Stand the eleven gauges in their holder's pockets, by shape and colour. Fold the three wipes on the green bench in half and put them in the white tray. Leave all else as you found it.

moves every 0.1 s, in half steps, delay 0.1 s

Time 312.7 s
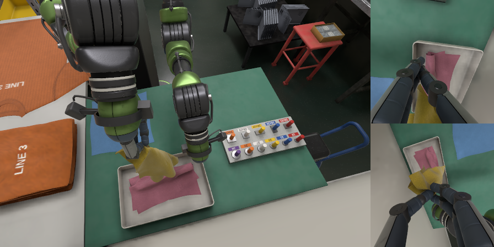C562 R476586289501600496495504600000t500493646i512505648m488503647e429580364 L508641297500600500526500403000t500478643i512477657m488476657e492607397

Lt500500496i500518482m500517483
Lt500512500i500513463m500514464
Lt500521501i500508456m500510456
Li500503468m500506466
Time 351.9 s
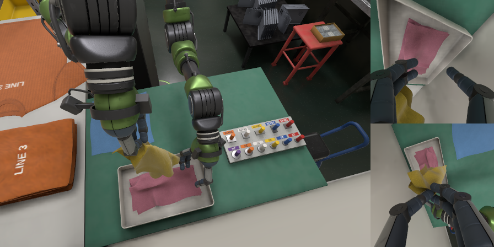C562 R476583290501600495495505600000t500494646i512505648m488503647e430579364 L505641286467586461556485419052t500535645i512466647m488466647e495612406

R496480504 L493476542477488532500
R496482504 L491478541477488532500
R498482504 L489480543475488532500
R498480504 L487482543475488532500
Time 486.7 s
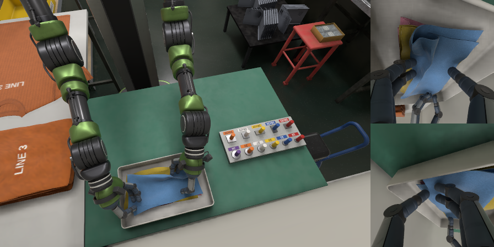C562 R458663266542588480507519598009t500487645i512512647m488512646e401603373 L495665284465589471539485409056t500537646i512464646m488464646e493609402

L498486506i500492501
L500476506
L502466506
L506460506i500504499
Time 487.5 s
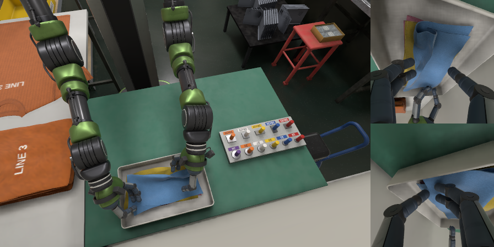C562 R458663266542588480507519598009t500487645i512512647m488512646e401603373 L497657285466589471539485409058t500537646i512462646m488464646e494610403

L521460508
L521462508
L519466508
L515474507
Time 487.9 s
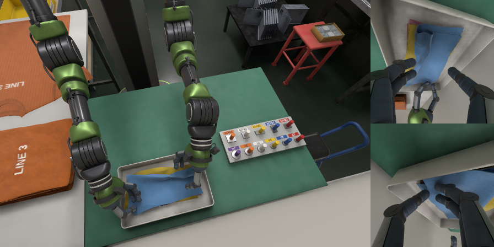C562 R458663266542588480507519598009t500487645i512512647m488512646e401603373 L500651286465589471539485409057t500537646i512463646m488464646e495610404

L510480505
hold
hold
hold
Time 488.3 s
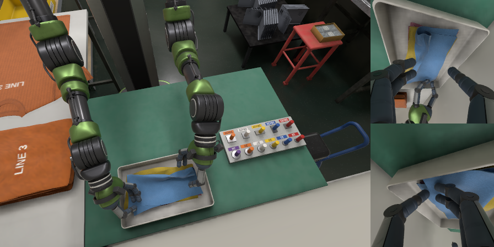C562 R458663266542588480507519598009t500487645i512512647m488512646e401603373 L502648287465589471539485409057t500537646i512463646m488464646e495610404

L500498502
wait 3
R498500502
hold
R498502502
R500502502
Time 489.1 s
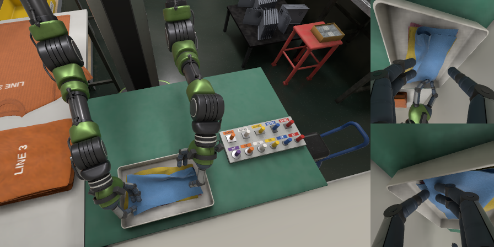C562 R458664266542588480507519598009t500487645i512512647m488512646e401603373 L502648287465589471539485409057t500537646i512463646m488464646e496610404

R500502502
R500502502
R500504502
hold
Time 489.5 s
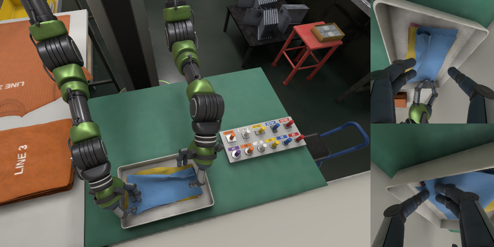C562 R458664266542588480507519598009t500487645i512512647m488512646e401603372 L502648287465589471539485409057t500537646i512463646m488464646e496610404

R500504502
hold
R498504502
hold
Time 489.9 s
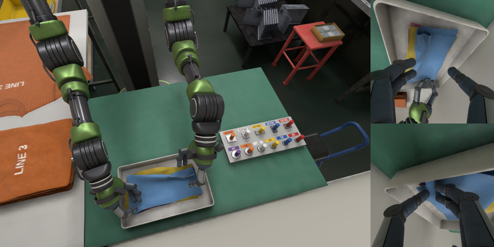C562 R458665266542588480507519598009t500487645i512512647m488512646e401603372 L502648287465589471539485409057t500537646i512463646m488464646e496610404

R498504502
R500498502
hold
hold
Ri500501500
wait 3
R500500500
R504500498
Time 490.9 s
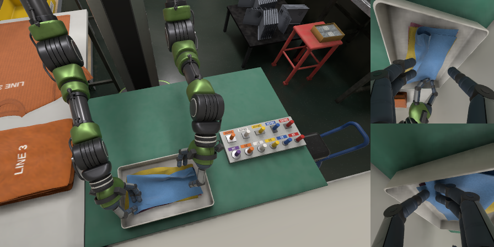C562 R458665266542588480507519598009t500487645i512512646m488512646e401603372 L502648287465589471539485409057t500537646i512463646m488464646e496610404

R506498494
R509500493
R509498493
R509498493i500500501
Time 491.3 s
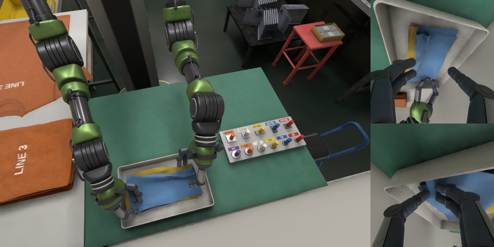C562 R459665265542589480507518598009t500487645i512513646m488512646e402602371 L502648287465589471539485409057t500537646i512463646m488464646e496610404

R509498493
R509498493
R509500493
R509498493
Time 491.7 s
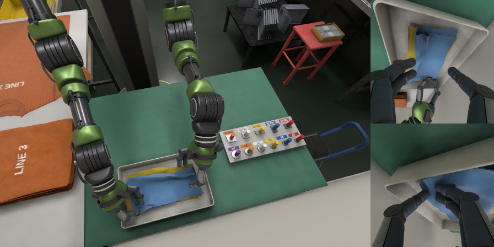C562 R460665263542589480507518598009t500487645i512512647m488513646e403599369 L502648287465589471539485409057t500537646i512463646m488464646e496610404

R509500493
R509498493
R509498493
R509498493
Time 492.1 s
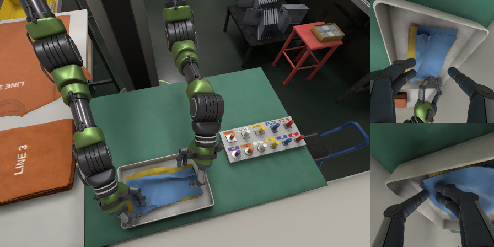C562 R462665262542589480507518598009t500487645i512512647m488513646e404598367 L502648287465589471539485409057t500537646i512463646m488464646e496610404

hold
hold
hold
Ri500500499
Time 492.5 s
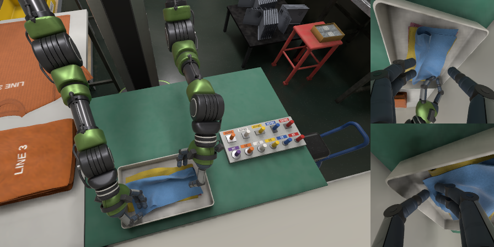C562 R463665261542589480507518598009t500487645i512512647m488513646e405596365 L502648287465589471539485409057t500537646i512463646m488464646e496610404

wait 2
Ri500501500
R498494502t500492500i500510500m500508500
R500490502t500483500i500521500m500517500
R498480504t500479500i500529499m500521500
R498466506t500484500i500527498
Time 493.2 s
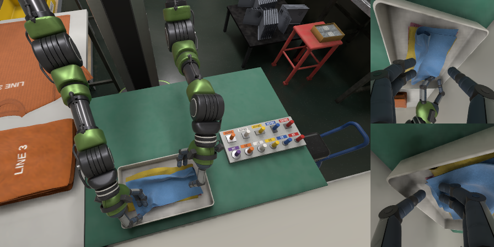C562 R463665260542588480507519598030t500476645i512524646m488523647e405596365 L502648287465589471539485409057t500537646i512463646m488464646e496610404

R495454510i500520498m500509500
R493446515502498506500t500494500i500501500
R490448525503496512500i500492502
R485450535506494521500t500499500
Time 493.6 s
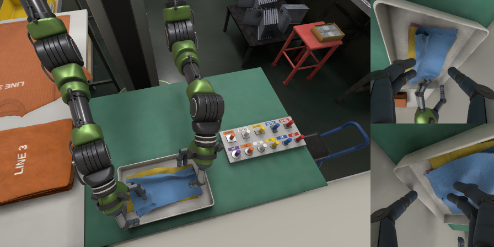C562 R462657262540590481506518598058t500463645i512541645m488535647e404599369 L502648287465589471539485409057t500537646i512463646m488464646e495610404

R483456543508492525500i500494501
R480458547508492527500
R480462549508492529500
R480464551508492529500
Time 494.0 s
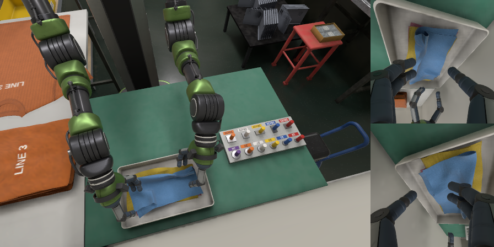C562 R459651269528595486500515599055t500463645i512536646m488535647e404602372 L502648287465589471539485409057t500537646i512463646m488464646e496610404

R480466549508492529500
R480468547508492527500
R483472543508492523500
R485476533507494519500
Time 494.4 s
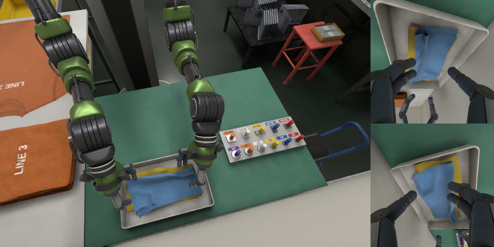C562 R456646276514598490494511599055t500463645i512536646m488535647e405603375 L502648287465589471539485409057t500537646i512463646m488464646e496610404

R490484523505496512500
R495490514
hold
hold
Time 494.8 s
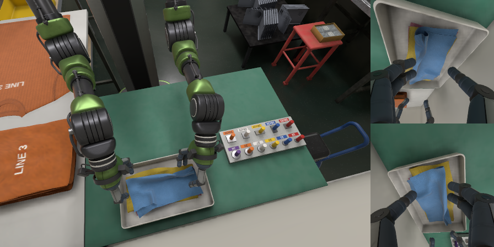C562 R455644279509599493492508599055t500463645i512536646m488535647e406604375 L502648287465589471539485409057t500537646i512463646m488464646e496610404

hold
R500498500500502500500t500503500i500497500m500497500 L500496504t500497500i500503500m500503500
R502498500498504498500t500510500i500490500m500495500 L502496506t500488500i500512500m500512500
R506500498498510496500i500490500 L505492510t500488500
R508502499496514494500t500505500i500495500m500495500 L509488515t500490500i500512500m500511500
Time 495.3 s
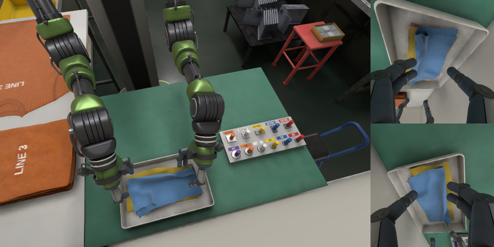C562 R455644279509599493493508599049t500466645i512533647m488533647e406604375 L502648287465589471539485409050t500534646i512466647m488467647e496610404

R512502497497520492500t500503500i500497500m500495500 L513484519t500496499i500503500m500503500
R516504495497524492500t500501500i500499500m500499500 L514482525t500497500i500502500m500502500
R521504494495530490500t500505499i500496499m500497499 L518478529500500504500t500496499i500502499m500503499
R523504494495534488500t500501500i500499500m500498500 L520476532497498508500t500491497i500507498m500507498
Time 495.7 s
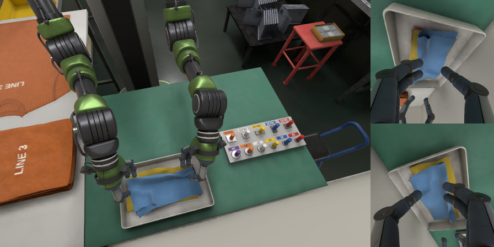C562 R457645278512599490502510599037t500473645i512527647m488528647e407603376 L504646289465589471539485409032t500524645i512475647m488476647e496611406

R525506492493536485500t500503499i500497499m500496499 L523474536495498514500t500498500i500502500m500501500
R525506492493538485500t500499501i500501501m500499501 L525474538492496519500t500503501
R527506492493540483500 L525474540492496523500
R527506492493540483500 L523476542490494525500t500503501
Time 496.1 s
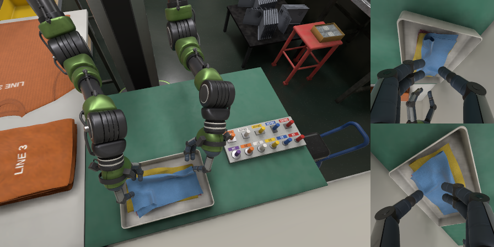C562 R461646277517597484522512597032t500475645i512524646m488525646e409602375 L507642294461586468541485410025t500520645i512479646m488479646e497613410

R527506490493540483500 L521474542490494525500
R527508490493540485500 L521476544490494525500
R525510490493540485500 L521476544490494525500
R523514490493540485500 L518478546490496527500
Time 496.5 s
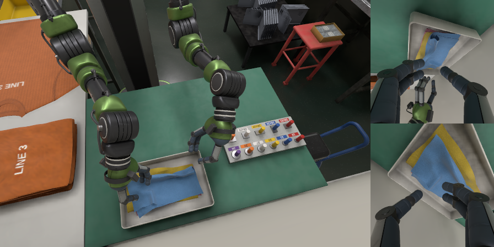C562 R465647275521595477543512589035t500474646i512526647m488526647e412601375 L511638301450578462546487412029t500523646i512478646m488478646e499615416

R521516490493540483500 L518478546490496527500
R519520489493542483500 L516480547490496527500
R515522491493542483500 L516480547490494525500
R513524491493540485500 L514482547490494527500
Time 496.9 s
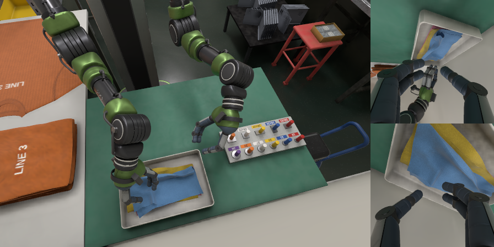C562 R469650273523592469563510577035t500474646i512526647m488526647e416598373 L514635307441568457550489414029t500523646i512478646m488478646e500617422

R509526493493540485500 L512480547490494527500
R507526492493538485500 L512482549492494527500
R505528492495530488500 L510482549490494525500
R505528492497520492500 L510484549490496525500
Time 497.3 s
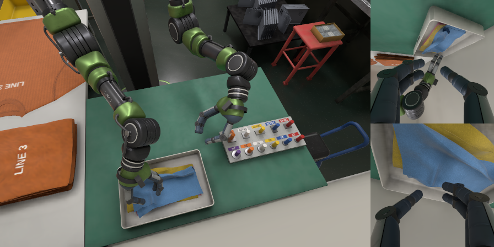C562 R471655271523589460580506559035t500474646i512526647m488526647e420593371 L516632316433555451555493417029t500523646i512478646m488478646e498620430

R502528494 L510484549490496525500
R502526494 L508484547490496525500
R500524496 L509486543492496523500
R498522496 L507486539492496521500
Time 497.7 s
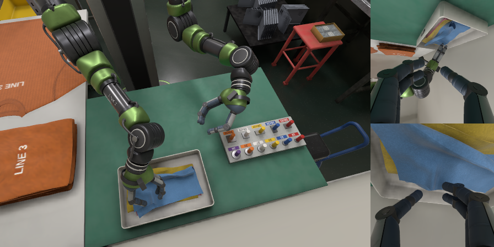C562 R472659269522588457584505554035t500474646i512526647m488526647e422589369 L518629322428544447557495418029t500523646i512478646m488478646e497621434

R498520498 L505488535495496518500
R498516500 L504490528495496516500
R498510502 L502492522495498512500
R496506502 L501494516
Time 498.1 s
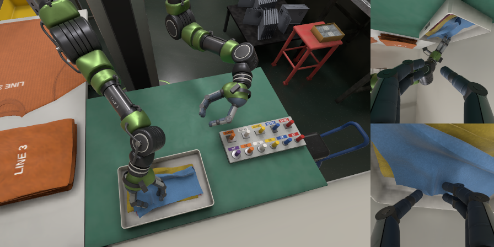C562 R473663268522588457584505554035t500474646i512526647m488526647e425585366 L519627328425534443560499420029t500523646i512478646m488478646e495622439

L499496510498500504500
hold
hold
hold
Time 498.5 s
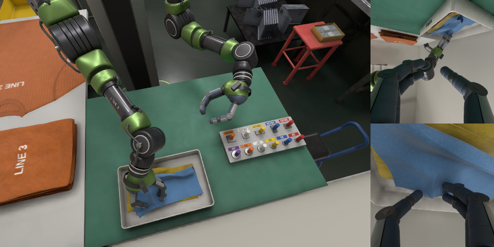C562 R473664268522588457584505554035t500474646i512526647m488526647e425584365 L520627329424531443560500420029t500523646i512478646m488478646e495622440

hold
hold
hold
R496496506
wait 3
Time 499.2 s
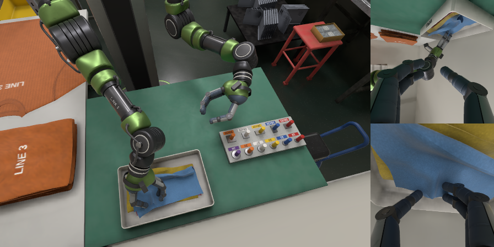C562 R472663268522588457584505554035t500474646i512526647m488526647e425585366 L520627329424531443560500420029t500523646i512478646m488478646e495622440

hold
R496500502
hold
R496502504
hold
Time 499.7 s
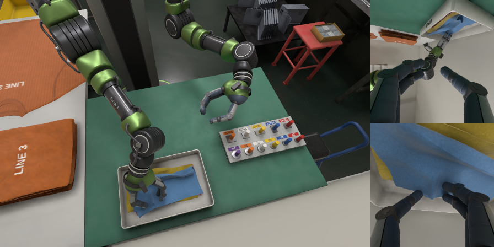C562 R472664268522588457584505554035t500474646i512526647m488526647e425584365 L520627329424531443560500420029t500523646i512478646m488478646e495622440

hold
hold
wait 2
Rt500506500i500494500m500494500
hold
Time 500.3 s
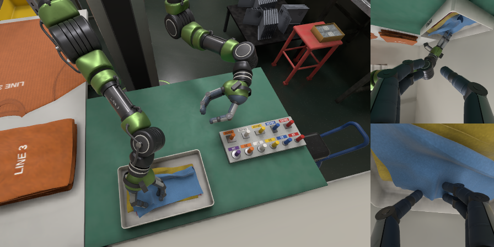C562 R472664269522588457584505554035t500474646i512526647m488526647e425584365 L520627329424531443560500420029t500523646i512478646m488478646e495622440

Rt500506500i500494500m500494500
Rt500506500i500494500m500494500
Rt500506500i500494500m500494500
Rt500506500i500494500m500494500
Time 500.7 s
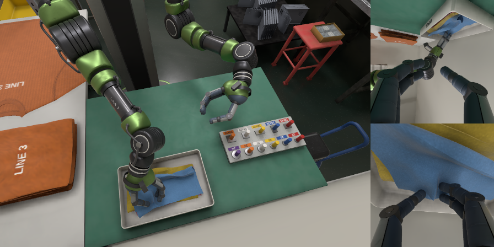C562 R472664269522588457584505554019t500482646i512518647m488518647e425584365 L520627329424531443560500420029t500523646i512478646m488478646e495622440

Rt500506499i500494499m500494499
Rt500506499i500494499m500494499
Rt500505500i500494500m500494500
Rt500504500i500495500m500495500
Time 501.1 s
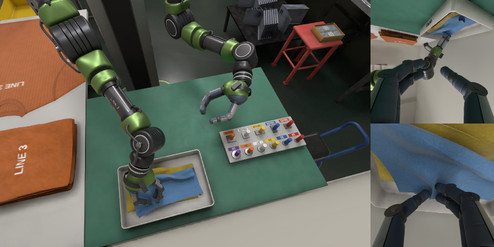C562 R472664268522588457584505554007t500488645i512513647m488512647e425584365 L520627329424531443560500420029t500523646i512478646m488478646e495622440

Rt500504500i500495500m500495500
Rt500505500i500494500m500494500
Rt500505500i500494500m500494500
Rt500506499i500493499m500494499
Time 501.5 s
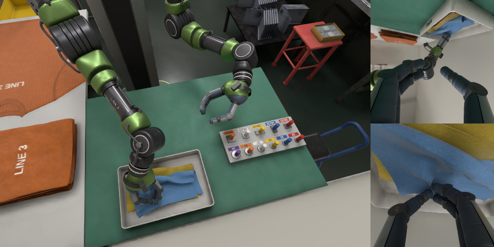C562 R472664268522588457584505554000t500492646i512508648m488507648e425584365 L520627329424531443560500420029t500523646i512478646m488478646e495622440

Rt500504498i500496498m500496498
Rt500510495i500491496m500491496
Rt500516493i500487494m500487494
Rt500518491i500485493m500485493
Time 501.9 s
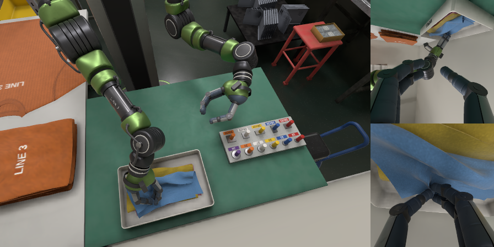C562 R472664268522588457584505554000t500493646i512506648m488506648e425584365 L520627329424531443560500420029t500523646i512478646m488478646e495622440

Rm500485493
hold
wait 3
R496494504
R496490504
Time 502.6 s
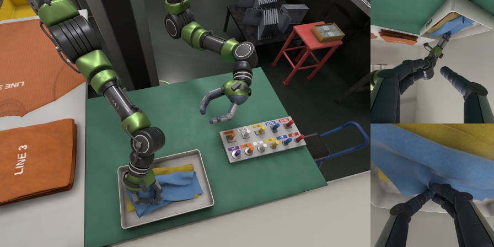C562 R472664269522588457584505554000t500494646i512506648m488506648e425585366 L520627329424531443560500420029t500523646i512478646m488478646e495622440

R498482504
R498474506
R497466508
R495460510
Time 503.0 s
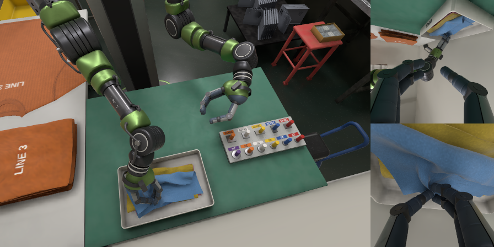C562 R472661269522588457584505554000t500494646i512506648m488505648e423588368 L520627329424531443560500420029t500523646i512478646m488478646e495622440

R497454510500496502500
R497454512502490504500
R497452512501484508500
R497452514501480510500
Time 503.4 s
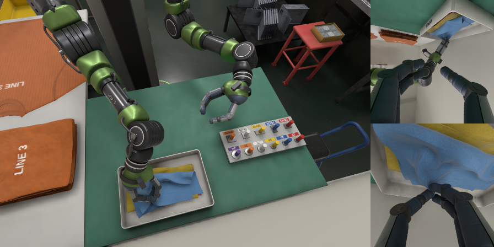C562 R472655270522588458582506556000t500494646i512506648m488505648e421591370 L520627329424531443560500420029t500523646i512478646m488478646e495622440

R497450514501478512500
R497452516503478512500
R497452516503478512500
R497452516503478512500
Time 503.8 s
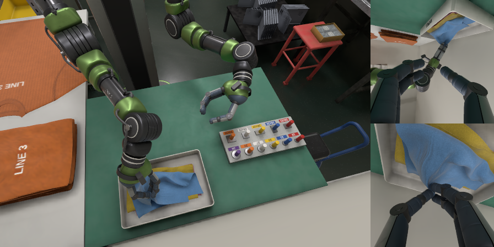C562 R472648272521590462575510566000t500494646i512506648m488505648e420595373 L520627329424531443560500420029t500523646i512478646m488478646e495622440

R497454516501478512500
R497452516501478512500
R497454516501478512500
R497456518503478512500
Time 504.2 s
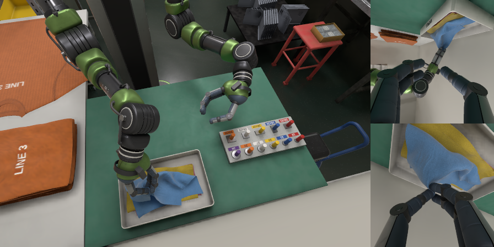C562 R472640275519592466564515575000t500494646i512506648m488505648e418597375 L520627329424531443560500420029t500523646i512478646m488478646e495622440

R497460516503480510500
R495464514501482508500
R495472510502486506500
R497480508
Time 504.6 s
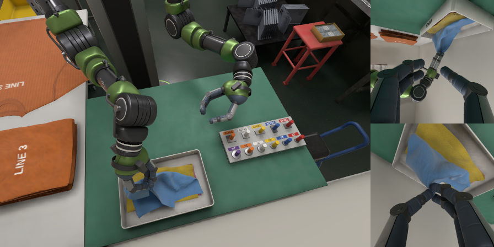C562 R472634277518593469556517581000t500494646i512506648m488505648e418598376 L520627329424531443560500420029t500523646i512478646m488478646e495622440

R498486504
R498492502500498502500
hold
R498498502
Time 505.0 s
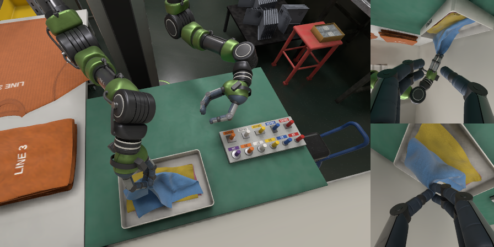C562 R472633277517594469554517583000t500494646i512506648m488505648e418598376 L520627329424531443560500420029t500523646i512478646m488478646e495622440

hold
hold
hold
hold
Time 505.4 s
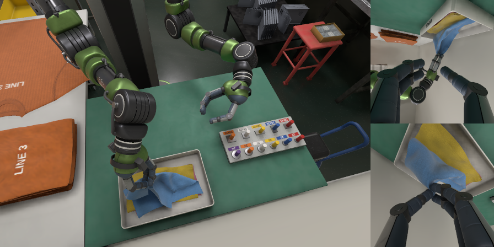C562 R472633277517594469554517583000t500494646i512506648m488505648e418598375 L520627329424531443560500420029t500523646i512478646m488478646e495622440

R498498500
hold
hold
hold
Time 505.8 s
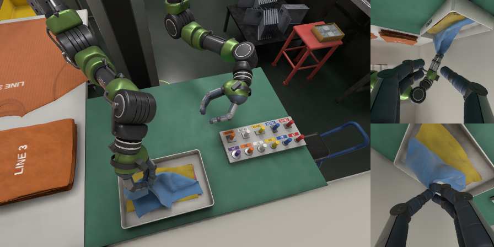C562 R472633277517594469554517583000t500494646i512506648m488505648e418598375 L520627329424531443560500420029t500523646i512478646m488478646e495622440

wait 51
R498496502
R500490502500498500500
R502482500500496502500
R502474500500494502500
R504466500500490504500
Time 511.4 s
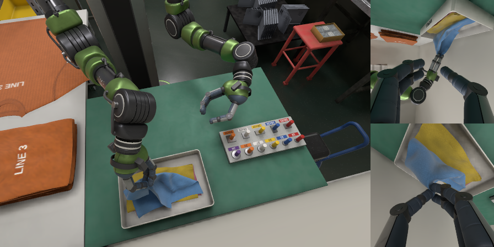C562 R472632277517594470553517583000t500494646i512506648m488505648e418598375 L520627329424531443560500420029t500523646i512478646m488478646e495622440

R504458498500488506500
R506448498499486508500
R508440499499486508500
R510432497499484508500
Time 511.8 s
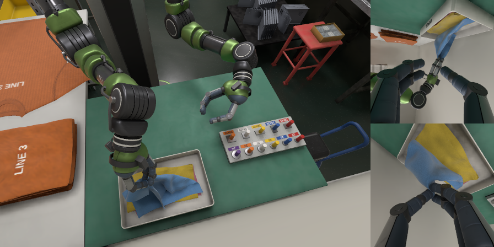C562 R473626277516594470548519586000t500494646i512506648m488505648e419596374 L520627329424531443560500420029t500523646i512478646m488478646e495622440

R510428497499482508500
R510424497497482510500
R512420499497480510500
R510420501499480510500
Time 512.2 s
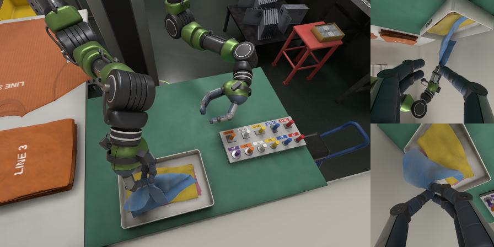C562 R475614276514595471537522590000t500494646i512506648m488505648e422592371 L520627329424531443560500420029t500523646i512478646m488478646e495622440

R510420501499480510500
R510420501499480510500
R510420503499480510500
R508420505499480510500
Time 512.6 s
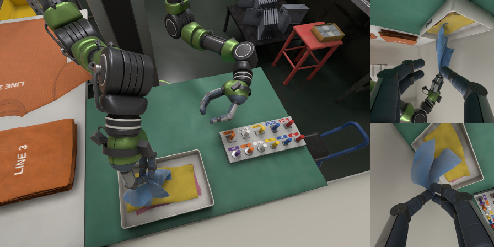C562 R477602276511595472526524593000t500494646i512506648m488505648e425587368 L520627329424531443560500420029t500523646i512478646m488478646e495622440

R508418507499480510500
R506418506499480510500
R505418508499480510500
R503422516499480512500
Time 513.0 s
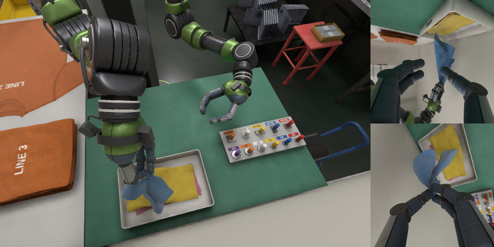C562 R479589276509596473514526596000t500494646i512506648m488505648e428582366 L520627329424531443560500420029t500523646i512478646m488478646e495622440

R502424524499480510500
R497434538499486508500
R494446552
R489464565
